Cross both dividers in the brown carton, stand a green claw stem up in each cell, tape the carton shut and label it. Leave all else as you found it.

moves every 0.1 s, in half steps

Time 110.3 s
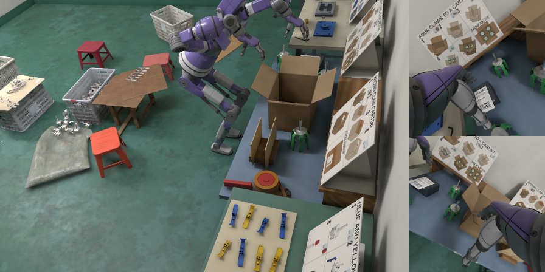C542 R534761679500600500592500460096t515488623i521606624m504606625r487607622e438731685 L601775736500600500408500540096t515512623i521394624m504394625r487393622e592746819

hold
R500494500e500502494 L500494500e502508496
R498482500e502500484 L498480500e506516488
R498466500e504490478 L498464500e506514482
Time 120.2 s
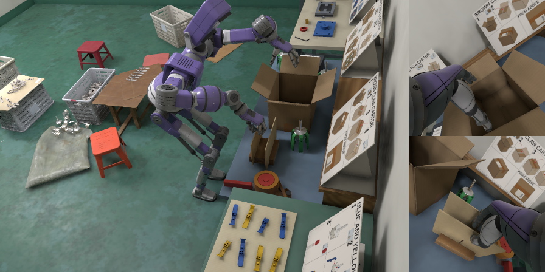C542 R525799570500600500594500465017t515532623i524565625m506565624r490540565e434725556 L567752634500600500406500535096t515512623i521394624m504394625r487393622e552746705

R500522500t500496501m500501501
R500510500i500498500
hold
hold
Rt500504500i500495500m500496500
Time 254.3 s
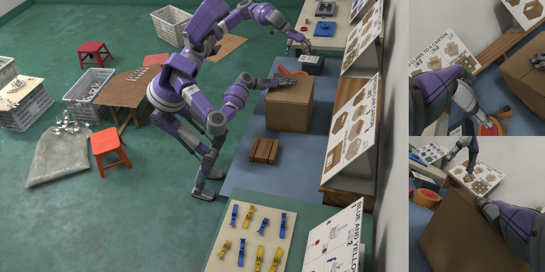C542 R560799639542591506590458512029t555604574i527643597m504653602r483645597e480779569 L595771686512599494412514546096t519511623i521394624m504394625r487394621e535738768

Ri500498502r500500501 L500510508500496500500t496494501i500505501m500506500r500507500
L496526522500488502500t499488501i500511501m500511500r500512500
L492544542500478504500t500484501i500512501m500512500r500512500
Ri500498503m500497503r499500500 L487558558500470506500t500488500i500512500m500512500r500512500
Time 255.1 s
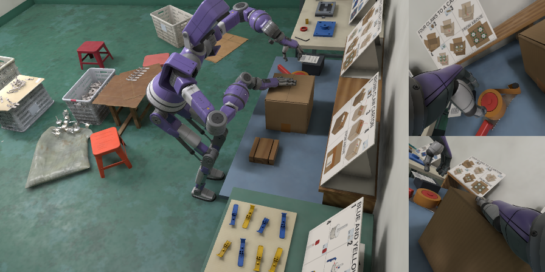C542 R560799639542591506590458512029t555604574i527643597m504653602r482645597e480778569 L590792706507600498401508510049t515484624i521420626m504420625r487421622e528745777

Ri500499501 L485576572502462508500t500491499i500505499m500503499r500504500
Rr500499501 L485574572500462506500t500501500i500502500m500502500r500502500
Ri500499501m500496505r500499501 L485572568500462506500t500497500i500505500m500505500r500504500
L485574568502462508500t500499500
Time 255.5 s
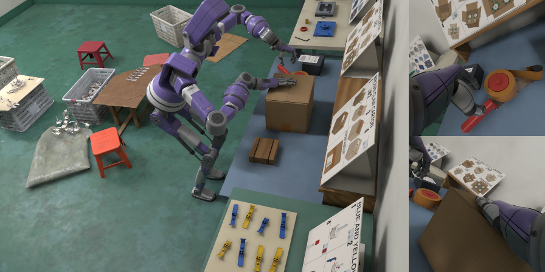C542 R560799639542591506590458512029t555604574i527644597m504653601r482645597e480778569 L587806719504600499401504486045t515483624i521423625m504422625r487423622e523750782

Ri500498502r500499501 L489564560502468506500t501490499i500505500m500502500
Rr501499502 L491550548502476504500t502476495i499512498m500505499
L494532530500484502500t500497500i500503500m500502500
Rm499496504 L498514514500492502500t499508501i500497500m500501500
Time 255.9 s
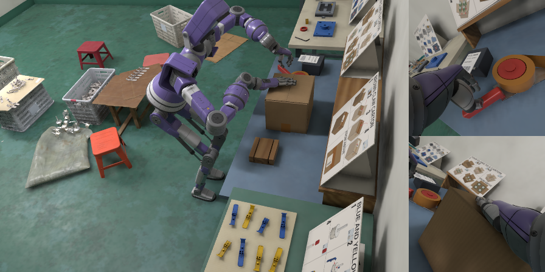C542 R560799639542591506590458512029t555604574i527644596m505653602r482645597e480778569 L585817730500600500406500467025t516469623i521431625m504427625r487425622e520752784

Ri500498502
Lm500499500
Rr500499501
L500510500
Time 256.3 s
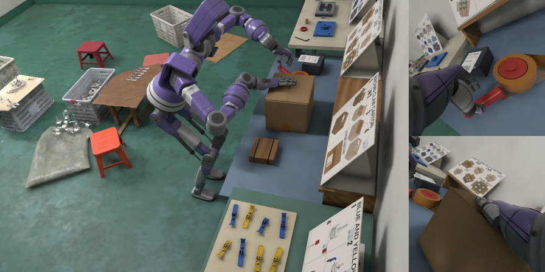C542 R560799639542591506590458512029t555604574i527644596m504653602r482645598e480778569 L585817730500600500406500467040t515480624i521426625m504426625r487425622e520752783

Ri500498503 L502526500
L502544500
Rm499496505 L500554500e512506490
Ri500498502 L500552500
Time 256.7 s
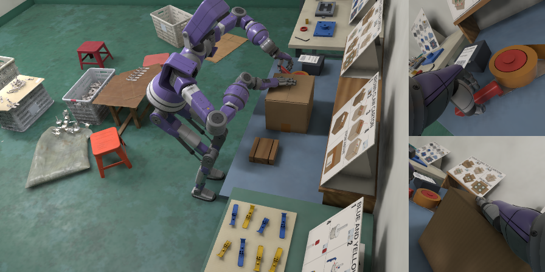C542 R560799639542591506590458512029t555604574i527644597m504653602r482645598e480778569 L585826730500600500406500467040t515481624i521426625m504426625r487425622e522754782

Ri500497502 L502538500
L500530500
Rm500497504 L500524500
Ri500497504r500499500 L500516500
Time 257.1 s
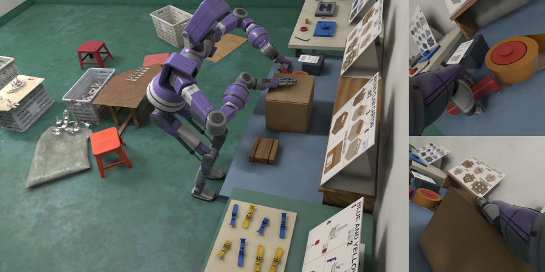C542 R560799639542591506590458512029t555604574i527643596m504653602r482645598e480778569 L585832730500600500406500467040t515481624i521426625m504426625r487425622e523755781

L500508500
Rm499493507
Ri500498503
Ri500498502m499497503r500500501
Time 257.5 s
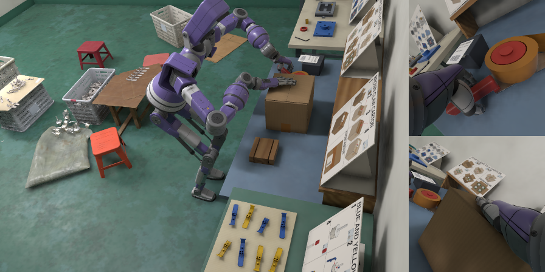C542 R560799639542591506590458512029t555604574i527643598m504653603r482644597e480778569 L585832730500600500406500467040t515481624i521426625m504426625r487425622e523755781

Rm500496503 L500504500t501495500i500504500m500504500r500505500
Ri500499501m500498502r500501500 L500500500
Ri500498502 L500498500m500504500r500505500
Ri500498502 Lt500496500i500504500m500504500r500505500
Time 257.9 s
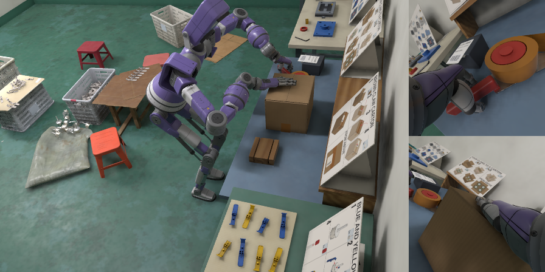C542 R560799639542591506590458512029t555604574i527643597m504654601r482646597e480778569 L585832730500600500406500467032t515476624i521430625m504430625r488430622e523755781

Rr500500499 Lt500496500i500504500m500504500r500505500
Rm500496504 Lm500504500r500505500
Rr500499500 Lt500496500i500504500m500504500r500505500
Rr500499501 Lt500496500i500504500m500504500r500505500
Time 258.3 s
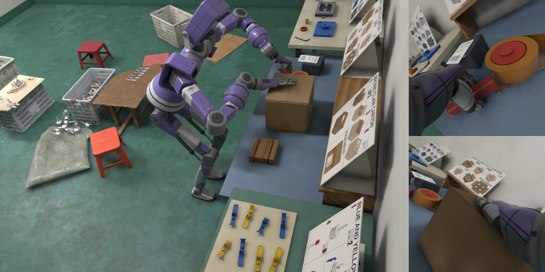C542 R560799639542591506590458512029t555604574i527643597m504654601r482645596e480778569 L585832730500600500406500467023t515472624i521434625m504435625r488437622e523755781

Lm500504500r500505500
Ri500498503 Lt500501500i500504500m500504500r500505500
Rr500499501 Li500504500m500504500r500500499
Rr500499502 Li500504500m500505500
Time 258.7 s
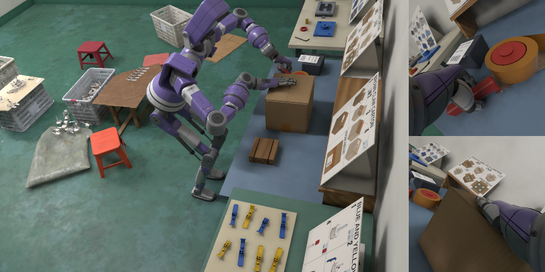C542 R560799639542591506590458512029t555604574i527644597m504653601r482645597e480778569 L585832730500600500406500467020t515474625i521439625m504440625r487440622e523755781

Ri500498502 Li500504500m500505500r500499500
Ri500499501 Lt500492498i500503499m500501499
Rm499496504 Lt502476493i499510496m500504497r500502500
Ri500498502 Lt504462484i499517492m500508495r501505498
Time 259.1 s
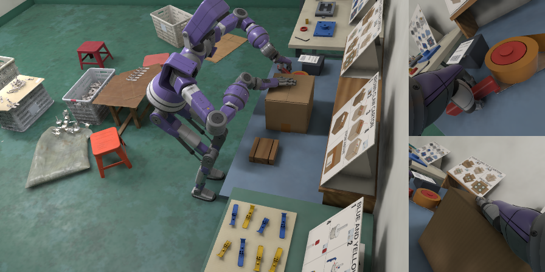C542 R560799639542591506590458512029t555604574i527644597m504653602r482645597e480778569 L585832730500600500406500467010t516467623i521442625m504442624r487439622e523755781

Rm499496505r500499501 Lt505461482i499521490m501511494r501506498
Rm500495505 Lt503477488i499519491m501508497
Rm500496505 Lt503483492
Li498519492r500502500
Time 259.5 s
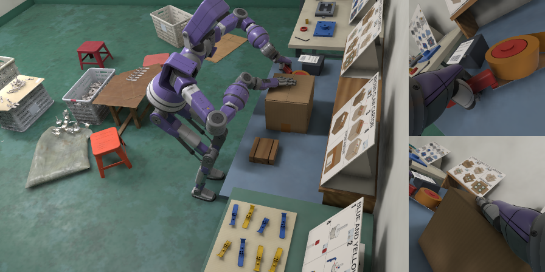C542 R560799639542591506590458512029t555604574i527643597m504653602r482645597e480778569 L585832730500600500406500466000t517453619i523446623m505450621r488445620e523755781

Lt502481491i496520492m500505499
Lt502480489i496520491
Lt503478489i498522490m500505499r500502500
L500498500t503477488m500505498
hold
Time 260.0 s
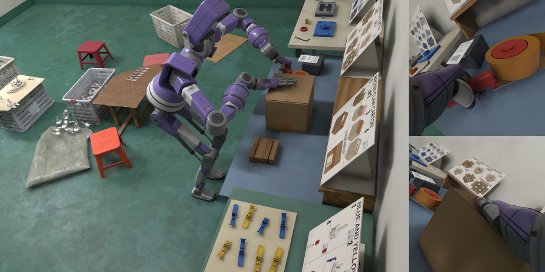C542 R560799639542591506590458512029t555604574i527643597m504653602r482645597e480778569 L585832730500600500406500467000t516454619i521445624m505452622r488447620e523755781

Li498523489r500502500
Lm500505498
hold
Lt504476487i498524488r500502499
Lm500505497r500503499
Ri499499502 L500498500506500502500
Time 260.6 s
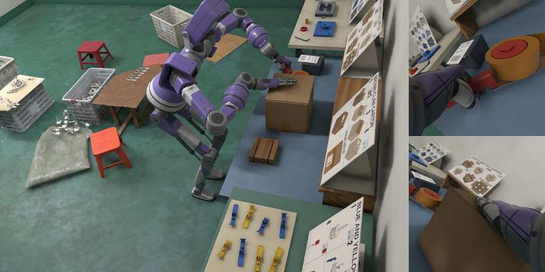C542 R560799639542591506590458512029t555604574i527643597m504653602r482645597e480778569 L585832730500600500406500467000t516454620i521446624m505453622r488450620e523755781

L498492502518500506500
L498488504526500508500
Ri500496504 L500488504528500510500
Ri500495505 L500492504522500508500
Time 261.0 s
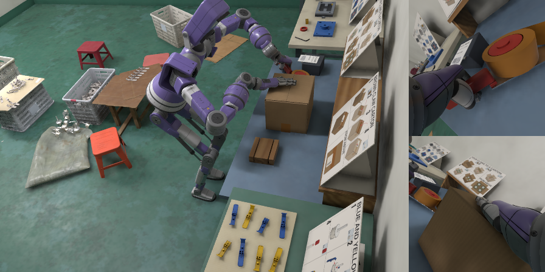C542 R560799639542591506590458512029t555604574i526643597m504653602r482645597e480778569 L585829731494598517406500467000t516454620i520446624m505453622r488449620e528755777

Ri500496504 L500494502
Ri500499500m499496504 L500498500
Rr501499500 Lt504475486i499522489r500503499
hold
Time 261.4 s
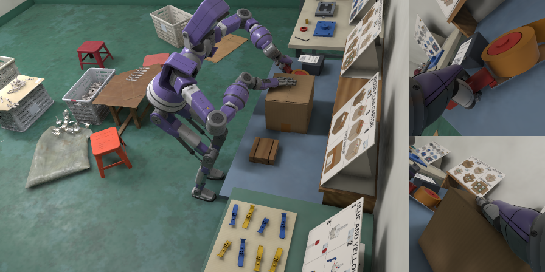C542 R560799639542591506590458512029t555604574i527644596m504653602r482645597e480778569 L585829732493598519406500467000t516454620i521447624m505454622r488450620e529755776

Ri500498503
Ri500499501m500496504r500498502 L500500498502500500500r501503499
Ri500498502r500499502
Ri500498503
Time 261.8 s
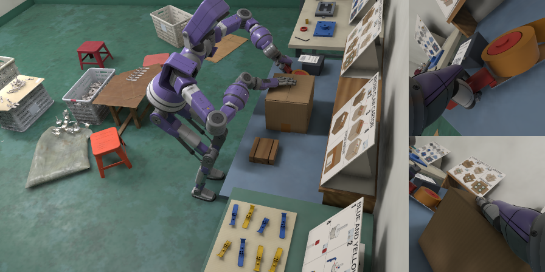C542 R560799639542591506590458512029t555604574i527644595m504653602r483644597e480778569 L585829732493598520406500467000t516454620i521447624m505454622r488450620e529755776

Ri500497503 L502500500i498522490
Rr500499501
Ri500497503r500500501 Lt504474486
Ri500497504m500496505 Lt505497501i499507496m500502496r501505496
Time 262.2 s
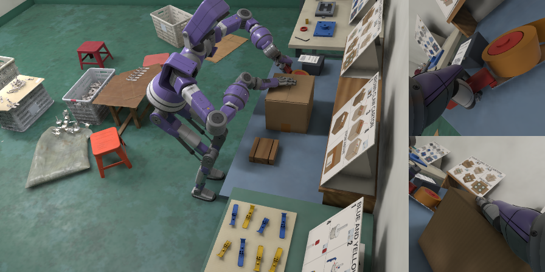C542 R561799639542591506590458512029t555604574i527644596m504653602r483645597e480778569 L585829732493598520406500466000t517454620i522447625m505454622r488450620e529755775

Lt514498502m501511491r501511493
Rr499499501 Li499506497m501513490
Ri500498503m500496504 L500500500t513494499i499507497m500512489r501507497
Lt509492498m499511488r501501500
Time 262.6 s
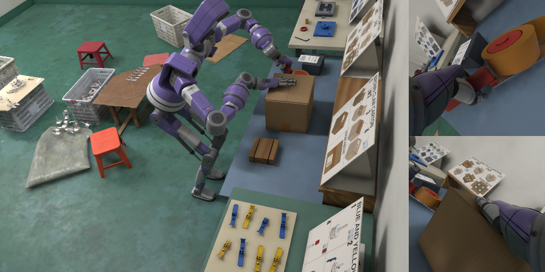C542 R560799639542591506590458512029t555604574i527643597m504653602r482644598e480778569 L585829732493598520406500467000t530459624i521450623m505466611r489459615e529755775

Rr500500499 Lt506495499m498511488r500499500
Ri500498502 Lt512498498m497510487r501505495
Ri500499501r500501498 Lt512499498m498509487
Rr499501498
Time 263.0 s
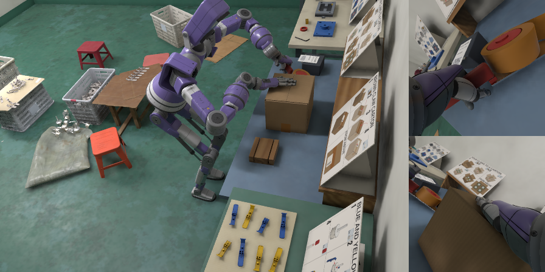C542 R560799639542591506590458512029t555604574i527643597m504653602r483644599e480778569 L585829732493598520406500467000t543457622i521454621m503477596r490463611e529755775

Rm500497503
Ri500499501r499501497
Rr499501497
Ri500499501m500497504r499501496
Ri500498501r499502495 Lt500494496i499503497m503493503r500500497
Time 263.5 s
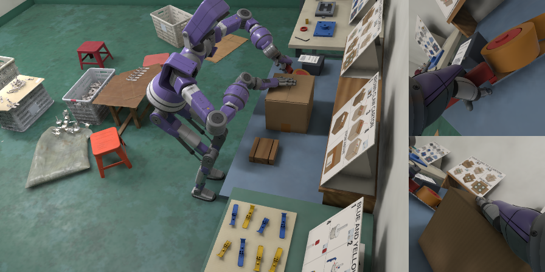C542 R560799639542591506590458512030t555604574i527644596m504654602r482645597e480778569 L585829732493598520406500467000t545457622i521454621m503479593r490464610e529755775

Ri500498502r499502495 Lt504482488i499505496m503495501r501509490
Ri500497502r500501499 Li499507495m502496500r501511489
Ri500497503m500497504 Lt503488491i499509494m501498500r501510488
Rr501499503 Lt502494495i499510492m500499500r501506490
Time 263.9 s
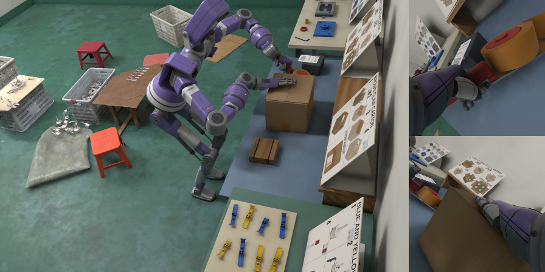C542 R560799639542591506590458512030t555604574i527644596m504654602r482647595e480778569 L585829732493598520406500467000t549443612i520463615m506473594r491475597e529755775

Ri500499502m500498502r501498503 Lt502495496r502506489
Rm499497503 Li499503497r502506488
Ri500498503 Lt500495497i500499501r502505488
Ri500497504m500496504 Lt498496498r501503491
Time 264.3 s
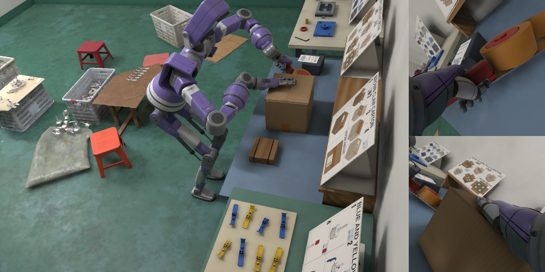C542 R560799639542591506590458512029t555604574i527644597m504653603r482645597e480778569 L585829732493598520406500467000t551441609i519467611m505473594r493481584e529755775

hold
Rm500498502
Ri500498502m500498501
Rm500498501 L502500500500498500500
Ri500499501m500498500
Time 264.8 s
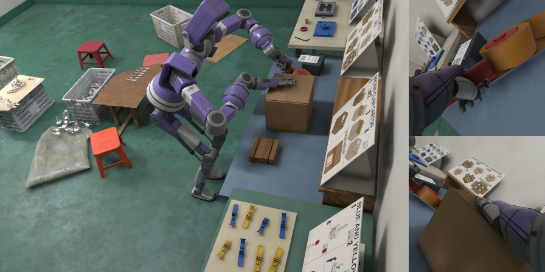C542 R560799639542590506590457512028t555604574i527643598m504653603r482645597e480778569 L585829732493598520406500466000t550440609i519466612m505473594r494481582e529755775

Ri500498501m500499500 Lt497492495i501497499m500496498r498493503
Rm500499499 Lt491480483i501498499m500501494r498495501
Ri500498502m500498500 Lm500501493
Rm500499500r500499501 Lt494486487i499502498m500502492
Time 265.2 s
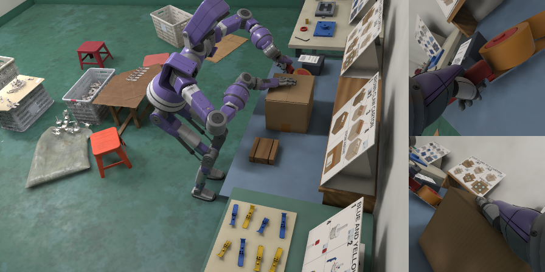C542 R560799639542591506590458512029t555604574i527643596m504654600r482645597e480778569 L585829732493598520406500466000t545433604i520464611m505472591r492476583e529755775

Ri500499502m500501498r500499502 Lt496490492i499504497m500500494
Ri500497504m500498502 Li499504497m500499495
Rm500497503 Lt496491493m500498495
Rm500497504r500499502
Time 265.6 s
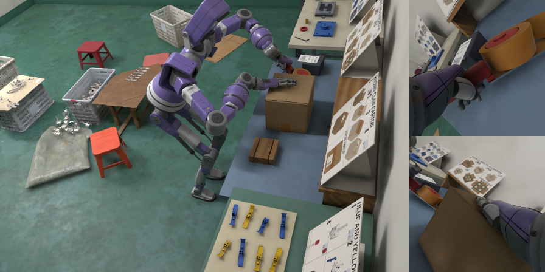C542 R560799639542591506590458512029t555604574i527644596m504653600r482646597e480778569 L585829732492598520406500466000t541431602i519467609m505472582r492476583e530755775

Rm500498504r500498502
Rm500498504r500497503
Rm500500501r500498501
Rm500498502
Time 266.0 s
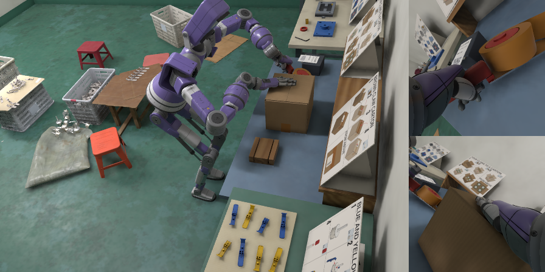C542 R560799639542591506590458512029t555604574i527643597m504653602r483644599e480778569 L585829732492598520406500466000t540431602i519467609m505471580r492476583e529755775

Ri500498502m500497503r500500499
Rm500496504 Lt498492495i500499498m500497497r500497498
Rm500496504r500500499 Lt495484484i500500497m500498495r500500494
Rr500500498 Lm500498495
Rm500496504r499500498 Lm500498495
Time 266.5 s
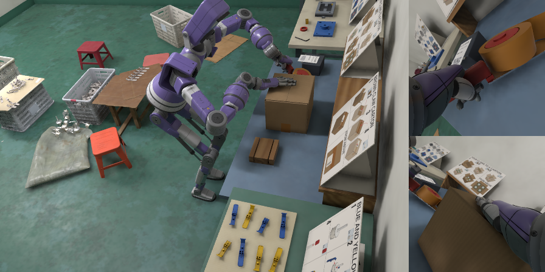C542 R561799639542591506590458512028t555604574i527643598m504652602r482644599e480778569 L585829732492598520406500466000t538429600i519466606m505468574r492475578e529755775

Ri500499501r499500498 Lt496486486i500501499m500498495r500501500
Rr499500497 Lm500498495
Rm500497504r500501496 Li500502499m500498495
Rr500501495 Lm500498495
Rr500501497
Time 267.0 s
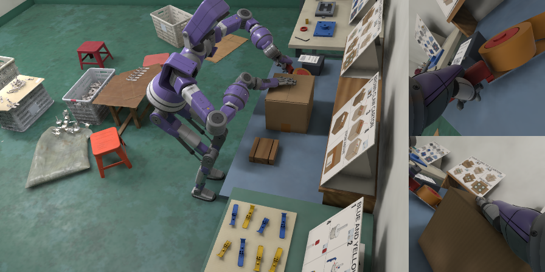C542 R560799639542591506590458512029t555604574i527644596m504653602r482645595e480778569 L585829732492598520406500466000t537429599i519466606m505468573r491476579e529755775

Rm500497504r500499502
Rr500499503
Rm500497504r500499504
Rr500498503
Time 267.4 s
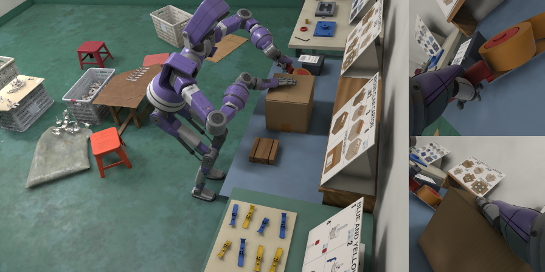C542 R560799639542591506590458512029t555604574i527644596m504654602r482645597e480778569 L585829732492598520406500466000t537429599i519466606m505468572r491476579e529755775

Rm500497503r500500501 Lt496491493i500501496m500497496r500497497
Rm500498502 Lt496486487i500502495r500499495
Ri500498503 Lt496486486
Rm500497503 Li500502498
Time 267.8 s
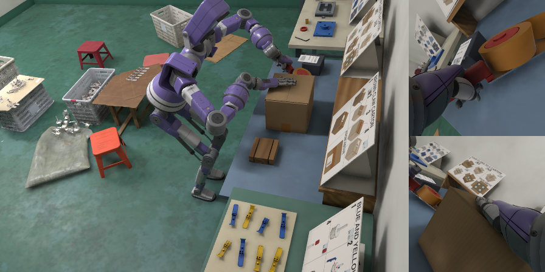C542 R560799639542591506590458512030t555604574i527644596m504654601r482645597e480778569 L585829732492598520406500466000t536428599i520466603m505467572r491474575e529755775

Rm500497504 Lr500501500
Ri500499502
Lt498487487
Ri500498502m500498502r501499501 Lt500487487i499501499
